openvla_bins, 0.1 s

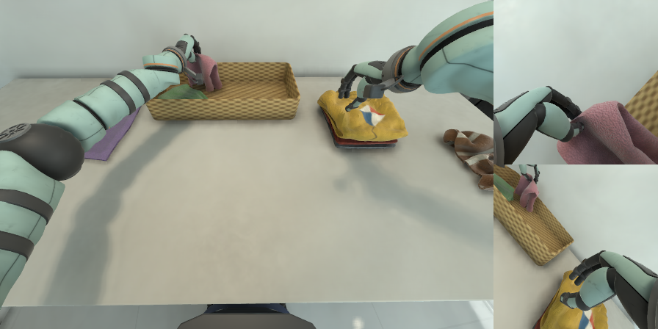R 229 -146 409, -2 41 91, -11 -91 40, 24, tips 13 21 105, 18 58 105, 3 58 105. L -162 -357 586, 12 -21 97, -12 97 22, 4, tips 9 -35 102, 17 -50 105, 4 -54 106. Base. Head 0 34. Camera 400, 0 -58 -81

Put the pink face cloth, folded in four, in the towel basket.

128 128 128 128 128 128 76 128 128 128 128 128 128 128 128 128 125 132 127 122 128 130 0 128 128 128 128 128 128 128 128 128 128 128 128 128 128
